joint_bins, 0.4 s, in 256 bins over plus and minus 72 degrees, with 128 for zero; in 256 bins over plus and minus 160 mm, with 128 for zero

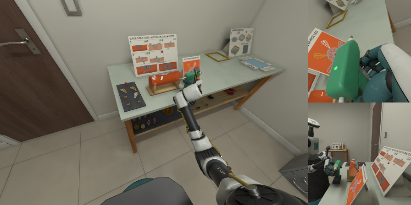R joints 29 25 102 -22 -70 124, 613 -473 112, 91 -7 -40, -11 -99 -7, 51, tips 15 9 124, 21 74 125, 4 75 125, -13 73 121, -28 70 109. Torso joints 196. Base. Camera 164 -34 506, 62 -27 -74, -34 -94 6

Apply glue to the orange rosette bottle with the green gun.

126 128 123 123 133 133 169 128 121 128 127 140 128 129 139 128 127 139 129 128 141 128 128 128 128 128
